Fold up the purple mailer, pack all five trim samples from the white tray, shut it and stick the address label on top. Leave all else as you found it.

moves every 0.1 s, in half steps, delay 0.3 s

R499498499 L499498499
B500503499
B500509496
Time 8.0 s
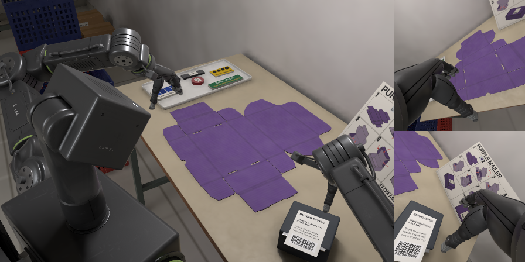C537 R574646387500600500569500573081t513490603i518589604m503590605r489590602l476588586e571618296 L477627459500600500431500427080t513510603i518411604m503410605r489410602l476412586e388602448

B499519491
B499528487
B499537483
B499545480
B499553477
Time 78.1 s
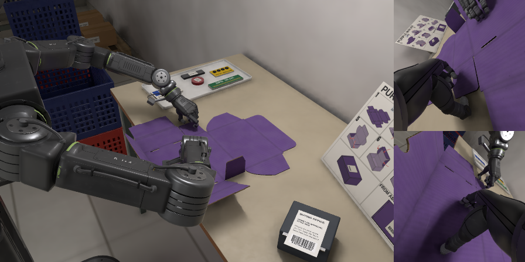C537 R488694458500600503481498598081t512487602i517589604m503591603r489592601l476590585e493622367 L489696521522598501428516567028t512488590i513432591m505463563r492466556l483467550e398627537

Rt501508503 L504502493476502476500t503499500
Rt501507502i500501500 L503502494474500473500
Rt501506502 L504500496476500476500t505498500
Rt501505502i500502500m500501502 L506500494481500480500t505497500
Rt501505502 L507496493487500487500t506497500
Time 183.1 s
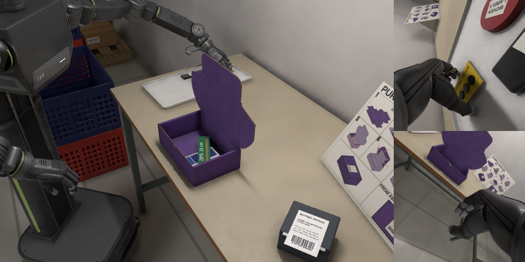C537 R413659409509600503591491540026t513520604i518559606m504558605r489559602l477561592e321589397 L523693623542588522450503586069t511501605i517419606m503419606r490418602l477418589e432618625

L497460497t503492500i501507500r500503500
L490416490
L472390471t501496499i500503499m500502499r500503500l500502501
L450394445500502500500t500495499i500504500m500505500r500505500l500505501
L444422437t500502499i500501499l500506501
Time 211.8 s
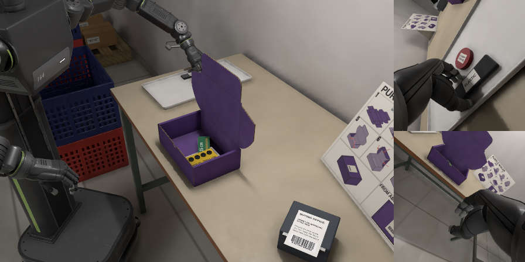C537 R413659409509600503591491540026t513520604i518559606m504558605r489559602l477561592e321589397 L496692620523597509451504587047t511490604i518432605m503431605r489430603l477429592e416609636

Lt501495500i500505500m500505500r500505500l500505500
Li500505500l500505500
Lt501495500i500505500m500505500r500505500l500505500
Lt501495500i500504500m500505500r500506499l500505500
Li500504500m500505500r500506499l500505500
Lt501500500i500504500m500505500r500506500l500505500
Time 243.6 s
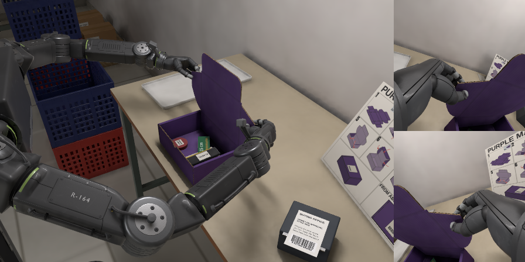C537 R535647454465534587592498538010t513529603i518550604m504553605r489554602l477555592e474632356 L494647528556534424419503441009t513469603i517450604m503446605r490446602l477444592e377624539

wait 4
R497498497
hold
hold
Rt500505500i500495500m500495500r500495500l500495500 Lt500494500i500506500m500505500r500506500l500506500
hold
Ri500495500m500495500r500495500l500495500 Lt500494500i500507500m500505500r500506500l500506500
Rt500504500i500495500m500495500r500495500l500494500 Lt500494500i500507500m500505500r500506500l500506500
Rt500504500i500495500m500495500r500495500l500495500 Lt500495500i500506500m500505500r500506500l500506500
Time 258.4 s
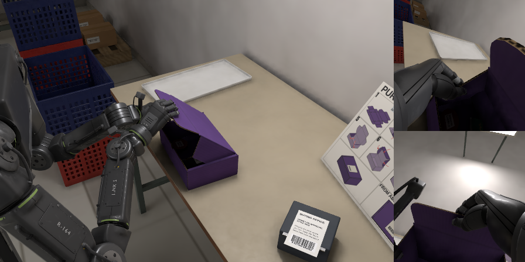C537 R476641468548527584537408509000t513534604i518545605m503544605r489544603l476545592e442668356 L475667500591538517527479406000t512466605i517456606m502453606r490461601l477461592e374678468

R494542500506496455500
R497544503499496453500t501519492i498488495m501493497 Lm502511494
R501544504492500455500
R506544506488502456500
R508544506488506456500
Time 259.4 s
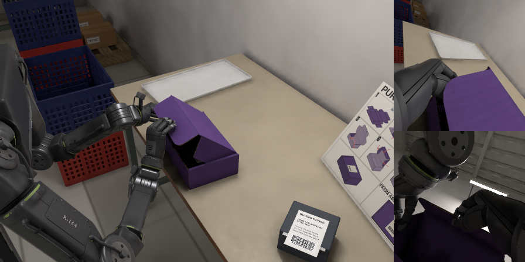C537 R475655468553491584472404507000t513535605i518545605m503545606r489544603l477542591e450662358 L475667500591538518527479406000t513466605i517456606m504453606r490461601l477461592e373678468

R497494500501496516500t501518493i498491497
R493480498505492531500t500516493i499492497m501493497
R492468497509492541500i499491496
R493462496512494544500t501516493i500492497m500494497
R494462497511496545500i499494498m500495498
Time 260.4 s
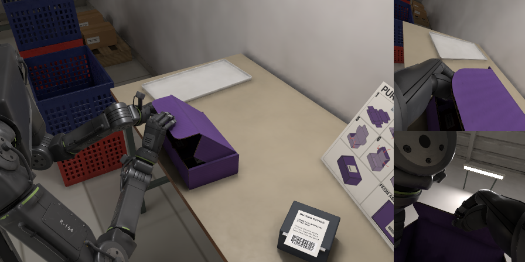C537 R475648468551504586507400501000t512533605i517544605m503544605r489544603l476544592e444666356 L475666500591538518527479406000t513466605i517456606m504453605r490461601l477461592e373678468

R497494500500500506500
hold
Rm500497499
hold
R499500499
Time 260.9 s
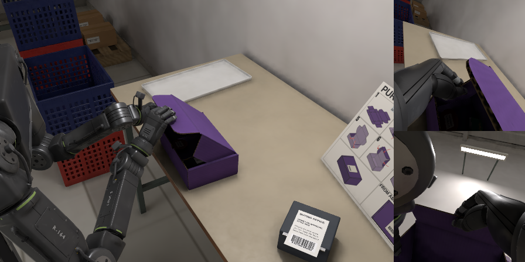C537 R475644468550515585523403504000t512533605i517544605m503544605r489544603l477545592e439669356 L475666500591538518527479406000t513466605i517456606m504454605r490461601l477461592e373678468

Rt502516494 Lt504478490m500510495
Lt502489496i500506498m500505498
Lt501500500i500499500m501500500
Lt500501500m501499500r500499500l500499500
Lt500501500i499499500m500498500r500498500l500498500
Ri500497499l501496499 Lt500502500i499498500m500498500r500497500l500497500
Rr501493496 Lt500503500i500498500m500497500r500496500l499496500
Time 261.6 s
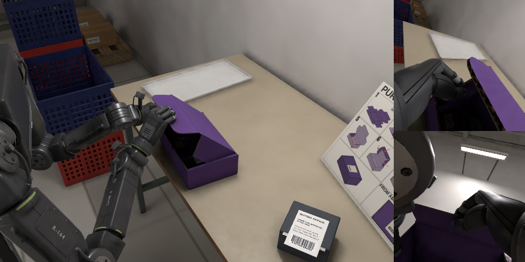C537 R475644468550515585523403504000t512533605i518544605m503544606r489544603l477545592e439669356 L474666500591538517527479406002t513467605i517454606m504452606r490461601l477461592e373678468

Lt500508500i500492499m500492500r500491500l498487501
Lt500506499i501490498m499492499l499487501
Rr501494497 Li501494499m499496499r500492501l500491500
Rl501496498 Li501498500m499501500r500493501l501495499
Li500502500m500503500
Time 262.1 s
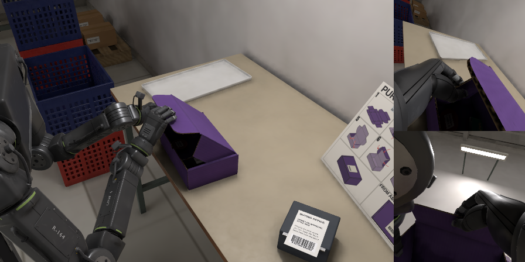C537 R475644468550515585523403504000t512532605i518544605m503544606r489544603l477544592e439669356 L475666500591538517527479406015t513473605i517448605m504445606r490453601l476450593e373678468

Ri499498499 L496498499i500502500
L486492494
L475486488
L462480481
L451474475
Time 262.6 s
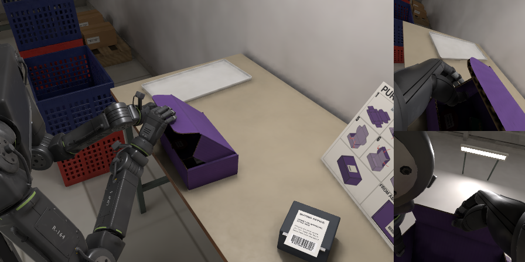C537 R475644468550515585523403504000t512532605i517544605m503544606r489544603l477544592e439669356 L474666499591538517527479406016t513475604i517446605m503446605r490446602l477445592e373678468

L445476495e461500471
L443482536e456500492
L463506574503506503500e455498549
L497536595507520507500e462492601
L527558599511532511500e473488613
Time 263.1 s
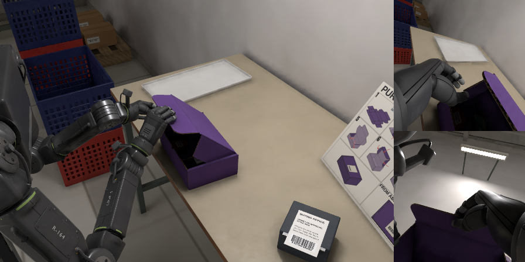C537 R475644468550515585523403504000t512533605i517544605m503544606r489544603l477544592e440669356 L464662498591538517526479406016t513475604i517447605m503446605r490446602l477445592e365678464

L542564595513540513500
L545558587512542516500
L547548577512542516500
L547536569512542516500
Rr502493496 L550524557512542516500
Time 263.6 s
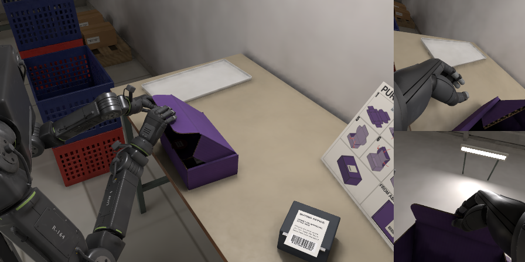C537 R475644468550515585523403504000t512533605i517544605m503544606r489544603l477544592e439669356 L469673518590544500506487401016t513475604i517447605m503446605r490446602l477445592e360676486

Rl500496499 L552512545512542516500e528442609
L555500531512542516500
Rm500498499r501494497 L558488519512542516500
Rr501495497l501495498 L562478507512544516500
L571466493515544516500
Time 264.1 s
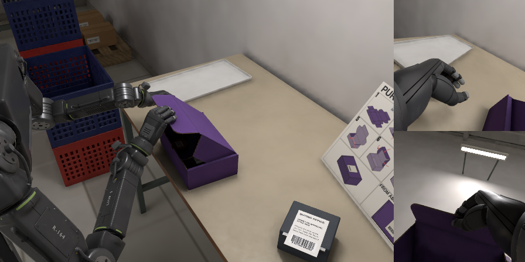C537 R475644468550515585523403504000t512532605i517544605m503544606r490544602l476544592e439669356 L480678529580555477475495403016t513475604i517447605m503446605r490446602l477445592e365665509

Rl502495498 L575456480515544516500
Rr500495497 L581448466514542517500
Rr500496497 L587444452512544516500
L594440439512544516500
L600440428514544514500
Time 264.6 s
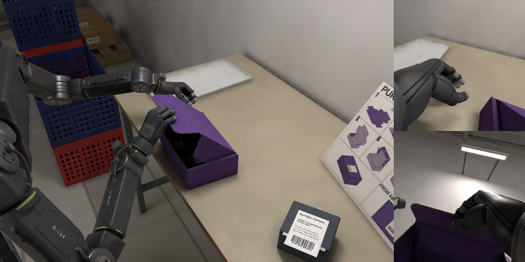C537 R475644468550515585523403504000t512533605i517544605m503544606r490544602l476544592e439669356 L495672527563567460446500416016t513475604i517447605m503446605r490446602l477445592e380652523

Rr501496498 L600444420515544516500
Rr501497498 L599454412515544516500
L592470408514544514500
L582488407514542514500
Rr500498499 L562514412514542514500
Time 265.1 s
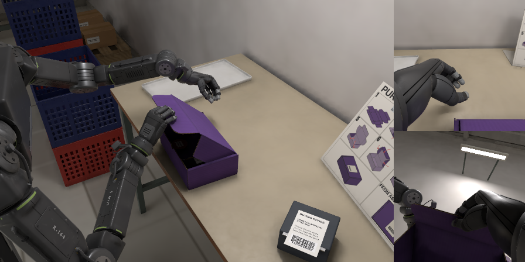C537 R475644468550515585523403504000t512533605i517544605m503544606r490544601l476544592e439669356 L515661512539578450422499437016t513475604i517447605m503446605r490446602l477445592e405641520

L538542416515542516500
L510566427514540514500
L483582442513536513500
L465578458508528509500
L459556470506516506500
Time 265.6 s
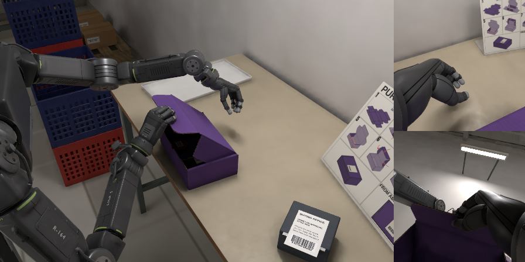C537 R475644468550515585523403504000t512533605i517544605m503544606r490545601l476544592e439669356 L527666494514585450407494465016t513475604i517447605m503446605r490446602l477445592e424634507

L466530480e479518512
hold
L490502496
hold
hold
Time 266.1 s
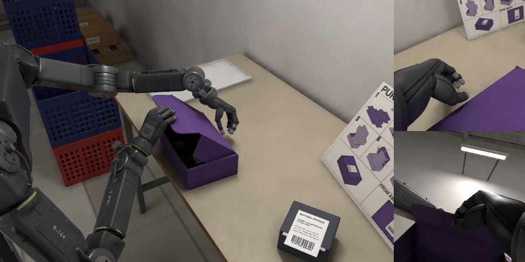C537 R475644468550515585523403504000t512533605i517544605m503544606r490545601l476544592e439669356 L520678487504588453403491476016t513475604i517447605m503446605r490446602l477445592e421639507

Rr500498499 Lt499501501
hold
Lt499502501
hold
Rt501516494 L497498500
Rm501497498
Rr501499500 Lt499502500
hold
Rm500497499
R497502497501500499500t502518493i500496499r500498499l502495498
R487522493507502487500t502521491i500495498m500496498
R478544488512502472500
R471560484518500461500m500495498
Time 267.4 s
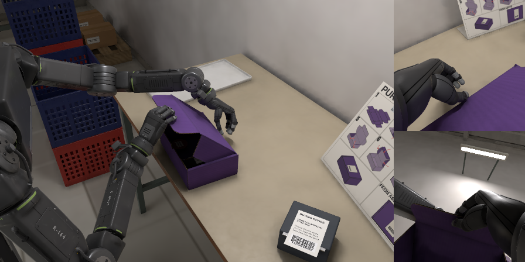C537 R475644468550515585523403504000t512533605i517544605m504544605r490545602l477544592e439669356 L520678488504588452403491476015t513474605i517447605m503446605r490446602l477445592e420639508

R468566484516500456500 L499500499t500502500
R469576485509498458500
R475584488499500459500
R485578493491502464500
R497558500486504469500
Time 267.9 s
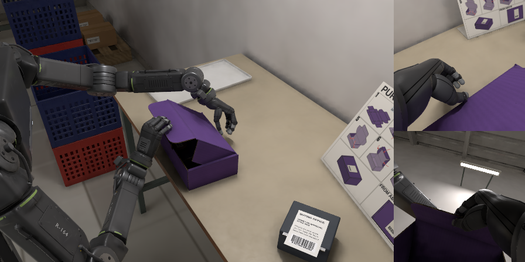C537 R470654466552496585499400496000t512534605i517544605m503545606r490546602l477545592e442667356 L520678488504588452403491476016t512476605i517447605m503446605r490446602l477445592e420639508

R522504512483506477500 Lt500501500
R546452522483508483500
R560436528482514481500
R559452526479518478500t501519492i500493497m501493496 Lt500507501
R544476519483514486500 Lt500508502
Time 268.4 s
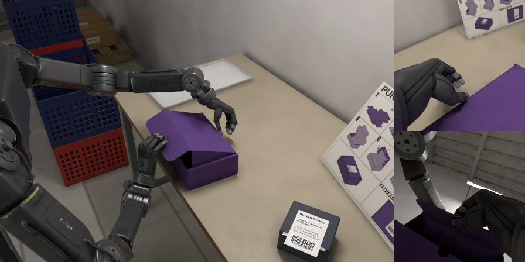C537 R470664466553489584475403504000t512534604i517545605m503545606r490545601l477542591e446665358 L520678488504588453403491476012t512471603i517447605m503446605r490446602l477445592e421639508

R524492510490508493500t501517493i499490497m501491496 Lt500510502
Rt500518492i499489496m500489495l499502501 Lt501512503
R506502503 Lt501514503
Lt501515503
Lt501515503
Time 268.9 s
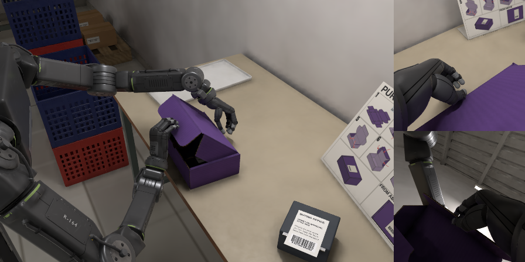C537 R478656469559491581465408516000t514535604i518548606m504548606r490545601l478540590e450663359 L520678488504588452403491476009t512468602i517447605m503446605r490446602l477445592e421639508

R506502500497502503500t500514495i499492498m501492497r500499500 Lt501516503
R506500497494502508500t500505498i500497499m501497499
R503500494493500513500t500499500i500501500m500501500r500501500 Lt501517502
R500504492490502513500t500499500l500501500
R499510493487506510500t500499500i500501500m500501500r500502499l500502500 Lt500517501
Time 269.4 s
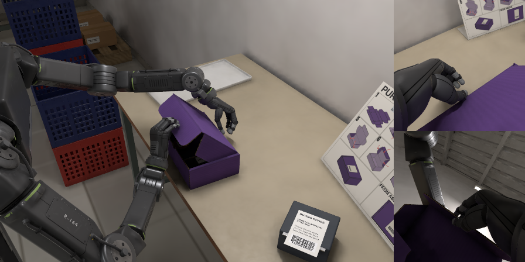C537 R479656469559492581465408516001t513535604i518548606m503548606r489545602l477542591e450663358 L520678488504588452403491476012t513472604i517447605m503446605r490446602l477445592e421639508

R501510496483512511500t500498499i500501499m500501499r500502499l500503500 Lt500515501
R501508499479518515500t500494499i500504499m500503498r500504500l500508500e455528491
R501510499474522517500t499487500i500510499m500509499r500510500l499516500e436538495 Lt500512501
R499510499473524518500t499481499i499516499m501513498r500516500l500515501
R500510500473526515500t500487500i499515498m501511498r500515500l499511501 Lt499510501
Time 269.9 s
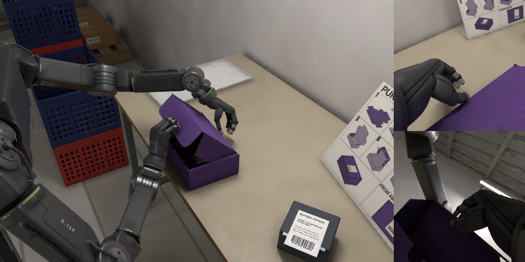C537 R479658468563505577475407527011t513530604i518553606m503554606r489550601l477545591e446665355 L520678488504588452403491476018t513477605i517447605m503446605r490446602l477445592e421639508

R500508500473526515500t500494500i499511498m501507498r500507500l500509500 Lt499509501
R503508500474528514500i500505499e353552567 Lt499507501
R501506499477528514500i500499501m501499501r500498500e380534566 Lt499506501
R503506500479530512500t500501500i501494501m501496501e447514543 Lt499505500
R504506501477532514500i500493501m500494501 Lt499504500
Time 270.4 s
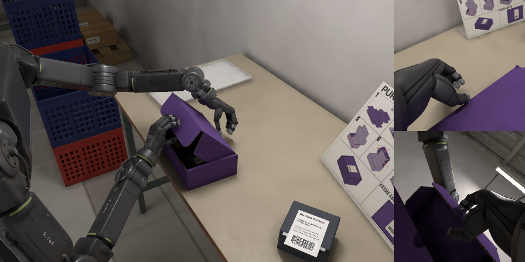C537 R480660468575528560493413549043t513514604i517570603m503570603r489565602l477564592e422676360 L520678488504588452403491476021t513480605i517447605m503446605r490446602l477445592e421639508

R506510506476532515500i500493501m500493501 Lt499503500
R506510506479534515500i500494501m499493501
R504508507481534515500i500495501 Lt499502500
R504506510484536515500i500495500m499497501e495496558 Lt499501500
R508500514487536513500m499500500e508492560 Lt499500500
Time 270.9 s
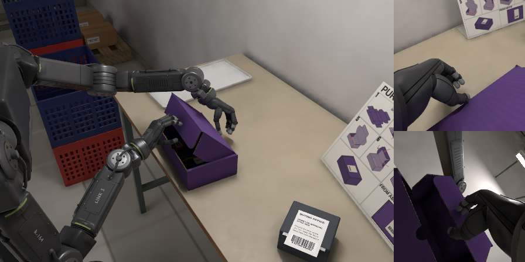C537 R481662467582544536514422561037t513515604i517565605m504564605r489564602l477565592e417678368 L520678488504588452403491476020t513479605i517447605m503446605r490446602l477445592e421639508

R514496514491534511500m500501500e517490561
R510494510496524507500i500501500e515492544 Lt499500500
Ri500503500 Lt499500500
Rm500502500 Lt499500500
R501498499i501504500m500502500 Lt499500500
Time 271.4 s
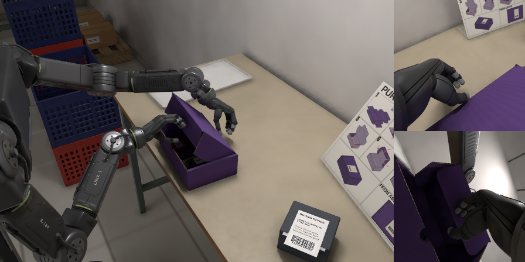C537 R483663469584553511537430561032t513515604i517559605m503562605r489564602l477565592e417676380 L520678488504588452403491476018t513477605i517447605m503446605r490446602l477445592e421639508

Ri501504501 Lt499500500
Ri501505501
Re541492491 Lt500500501
Ri500505501e581482480 Lt500500501
Ri500506500m500499500e609472475 Lt501500500
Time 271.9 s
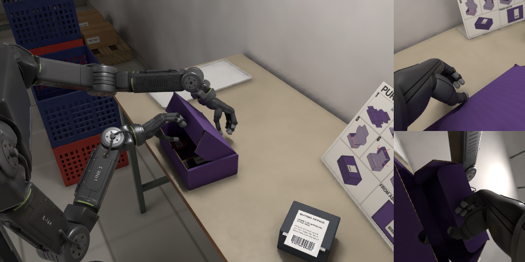C537 R483663469584554510538430560034t513516604i518560605m503564605r489564602l477565592e417676381 L520678488504588452403491476016t512475605i517447605m503446605r490446602l477445592e420639508

R501500499e613462479
Rt500499500i500506500m500500501r500501500l500501500e613452485
R502494493501498510500t500494500i500512500m500506500r500506500l500505500 Lt500502500
R502486487502494525500t500493500i500513500m500507500
R500478483505490537500i500513500l500504500 Lt500503500
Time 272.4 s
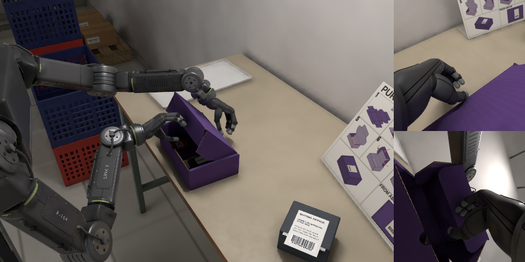C537 R483663470584553510538430560035t513515604i518563605m503563605r489564602l477565592e437670377 L520678488504588452403491476014t512474604i517447605m503446605r490446602l477445592e420639508

R500472483505488543500i500510500l500503500e521488488
R500468483506488544500e524486490 Lt500504500
R502464487506488544500i500505500
R502462490508488545500i500503500 Lt500505501
R503460494508488545500i500502500
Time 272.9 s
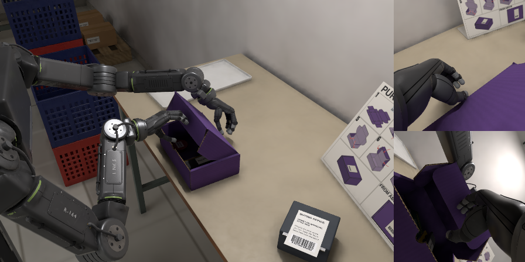C537 R483659467567572516550439561051t513509604i518574605m503570605r489570602l477572592e444667374 L520678488504588452403491476014t513473604i517447605m503446605r490446602l477445592e420639508

R506458497508488545500i500502500 Lt499505501
R506454503508488545500i500502500e564450505 Lt499505501
R508452509506488544500i500502500e605408487
R511450514506488544500r500501501e613390482 Lt499506501
R517458526506488544500i500500499e592396494
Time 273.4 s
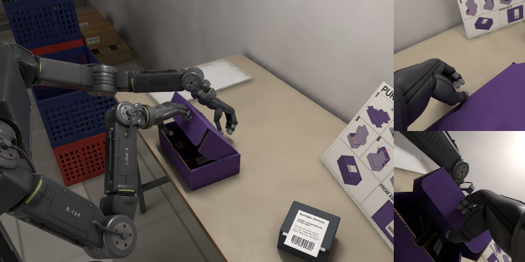C537 R482652467538589526563455564050t513508604i518572606m503569605r489569602l477572592e450662375 L520678488504588452403491476015t513474604i517447605m503446605r490446602l477445592e420639508

R519468543506488544500i500498499r500504501e565412512 Lt499506501
R519480543505492534500i500497500r500506501e542436518
R514490529504496521500i500497500m500503501r500509501e521464513
R508500514m500505501r500512501 Lt500507502
Ri500499500m500507502r499515502
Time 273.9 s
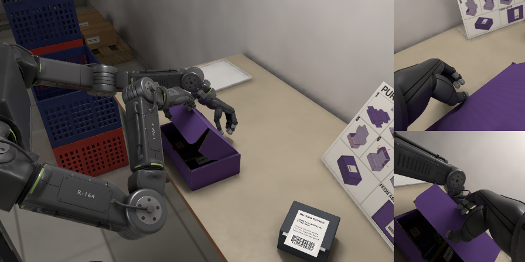C537 R484644473507595531568473568048t513508604i518572605m503566604r490562601l477572592e469642376 L520678488504588453403491476014t512474604i517447605m503446605r490446602l477445592e421639508

Rm500501500r500502500
Rr500498500 Lt500501500
Rr500496500 Lt501500500
Rm500499500 Lt500499499
Lt500499499
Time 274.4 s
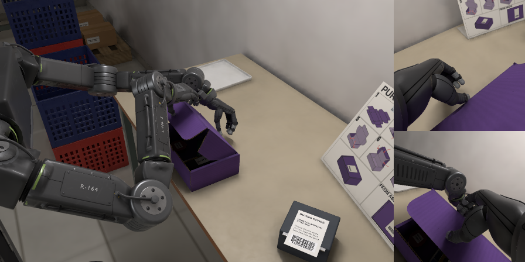C537 R485644475503595532569475568050t513508604i518570605m503571605r490573602l477572592e470640376 L520678488504588452403491476020t512479606i517447605m503446605r490446602l477445592e420639508

Lt500498499
R504506493496498504500e510486490 Lt500497500
R512514486491494508500t500501500e519472485
R516520482489492511500e520468478 Lt500498500
R516522482490492510500e516472479
R510526485496494504500e512480478
